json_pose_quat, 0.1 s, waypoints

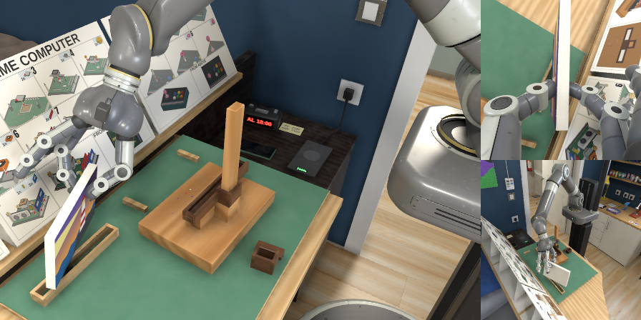R 615 403 180, 1 59 -81, 89 37 28, 9, tips 0 -17 175, 30 95 176, 0 16 177, -30 105 172. Base. Camera 128 803 709, 35 -71 -61, -87 -49 8
{"arm": {"position": [0.615, 0.403, 0.180], "rotation": [0.154, -0.495, -0.812, -0.268], "gripper": 0.009, "thumb": [0.000, -0.017, 0.175], "index": [0.030, 0.095, 0.176], "middle": [0.000, 0.016, 0.177], "ring": [-0.030, 0.105, 0.172]}, "base": [0.000, 0.000, 0.000]}

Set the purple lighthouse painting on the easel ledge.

{"arm": {"position": [0.616, 0.402, 0.205], "rotation": [0.147, -0.361, -0.880, -0.271], "gripper": 0.000, "thumb": [0.000, 0.005, 0.164], "middle": [0.000, -0.019, 0.158], "ring": [-0.030, 0.100, 0.174]}}
